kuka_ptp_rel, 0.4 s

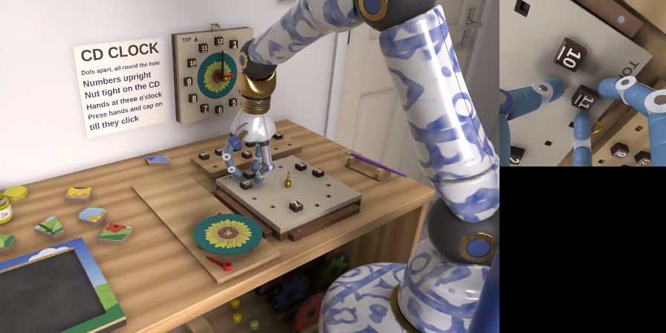R joints -42 22 -40 106 16 53 -6, 502 63 46, 9 -2 -100, 100 2 9, 36, tips 0 -27 145, 22 13 146, -22 13 146. Torso joints 378. Base. Camera -166 559 489, 71 -53 -46, -58 -81 3

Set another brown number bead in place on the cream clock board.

PTP_REL {A1 0.37, A2 -1.07, A3 -0.54, A4 -3.23, A5 -1.31, A6 3.99, A7 0.52}
GRIP(40.1)
SET_thumb({thumb_x 0.0, thumb_y 1.0, thumb_z 0.6})
